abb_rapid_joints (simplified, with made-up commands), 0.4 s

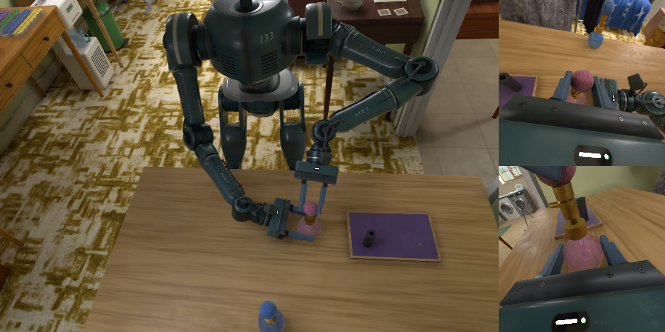R joints 45 -6 -44 46 -75 46 -86, 556 183 41, 16 97 -20, 99 -16 0, 66. L joints 85 55 -100 119 23 -54 -100, 555 179 148, 83 -17 -53, -19 -98 1, 37. Torso joints 363. Base. Camera 1007 136 956, -59 -13 -80, -7 99 -11
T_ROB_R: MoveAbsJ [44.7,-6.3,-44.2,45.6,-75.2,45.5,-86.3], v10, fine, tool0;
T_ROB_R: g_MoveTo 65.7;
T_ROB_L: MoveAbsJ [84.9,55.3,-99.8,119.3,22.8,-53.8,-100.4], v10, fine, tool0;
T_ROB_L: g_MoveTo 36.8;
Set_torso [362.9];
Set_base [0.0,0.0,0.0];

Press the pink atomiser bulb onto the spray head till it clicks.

T_ROB_R: MoveAbsJ [44.7,-6.4,-44.1,45.3,-75.1,45.5,-86.5], v10, fine, tool0;
T_ROB_R: g_MoveTo 55.8;
T_ROB_L: MoveAbsJ [85.5,55.2,-99.7,119.4,24.0,-54.1,-101.1], v10, fine, tool0;
T_ROB_L: g_MoveTo 0.0;
Set_base [0.0,0.3,0.0];
